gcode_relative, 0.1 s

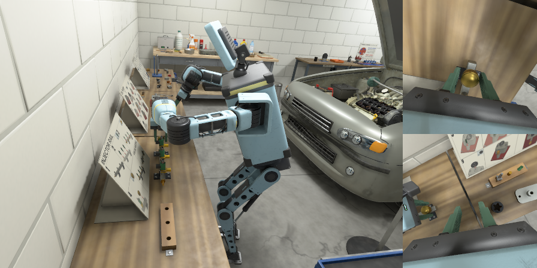R 452 -62 196, 50 1 -87, 2 -100 0, 40. L 485 130 72, 1 -1 -100, -97 -25 0, 45. Base. Camera 224 1304 729, 3 -89 -45, -99 -8 8

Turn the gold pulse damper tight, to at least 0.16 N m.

T2 G91 G1 X-0.5 Y-0.1 Z0.2 A0.3 B-0.3 C12.6 S44.5
